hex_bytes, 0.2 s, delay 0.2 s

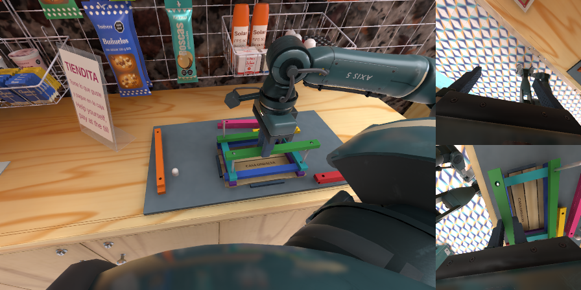R 111 330 313, 0 100 1, -17 -1 99, 19. L -566 138 11, 0 100 0, 83 0 56, 110. Base. Head -34 46. Camera 475, 0 71 70, 100 0 0

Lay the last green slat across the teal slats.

80080891E800800800FFF800800800800800800000800800800800800
